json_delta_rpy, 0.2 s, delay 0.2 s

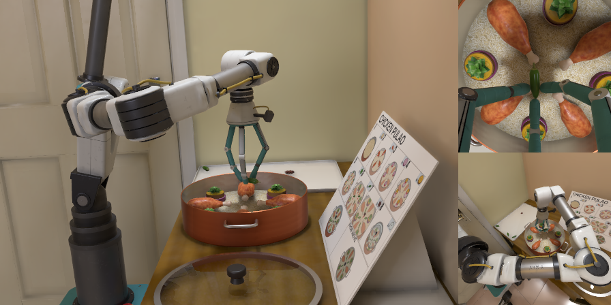R 499 -216 114, 0 0 -100, -91 -41 0, 16, tips 0 -14 199, 13 8 200, -13 8 199. Base. Camera 563 -1601 549, -7 96 -25, 100 6 -7

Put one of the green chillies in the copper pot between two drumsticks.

{"arm": {"position": {"x": 3.3, "y": -9.2, "z": -6.4}, "rotation": {"roll": 0.3, "pitch": 0.4, "yaw": -0.9}, "grip": 0.07}}
